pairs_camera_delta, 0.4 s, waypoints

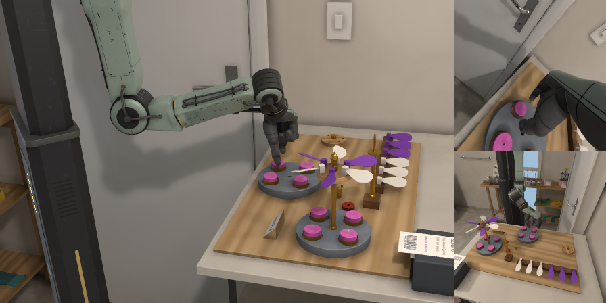R 144 4 1608, 14 91 39, 27 -41 87, 33, tips 19 20 149, 19 92 150, 8 52 89, -13 48 79. Base. Camera 1622, -6 -90 -42

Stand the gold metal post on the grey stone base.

position x=+82 y=-29 z=-91 rotation rx=+4.2 ry=+19.7 rz=+14.2 grip=+1 thumb thumb_x=+0 thumb_y=+0 thumb_z=+0 index index_x=+0 index_y=+0 index_z=+0 middle middle_x=+0 middle_y=+0 middle_z=+0 ring ring_x=+0 ring_y=+0 ring_z=+0 | base forward=+0 left=+0 turn_left=+0.0
